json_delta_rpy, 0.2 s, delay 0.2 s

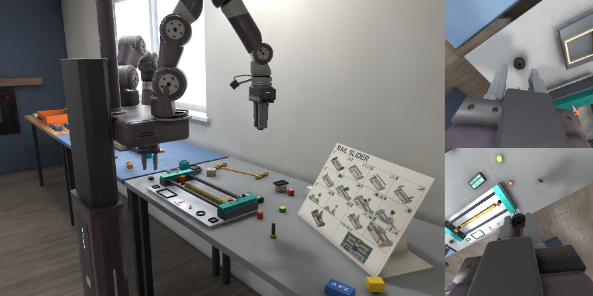R 299 -353 357, 0 0 -100, -35 -94 0, 25. L 216 316 65, 0 0 -100, 75 -66 0, 42. Base. Camera -502 -1185 567, 59 77 -24, 79 -61 -1

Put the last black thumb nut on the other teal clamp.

{"right": {"position": {"x": 0.4, "y": 0.2, "z": -0.1}, "grip": 0.00}, "left": {"position": {"x": 0.6, "y": -0.9, "z": -23.2}}}
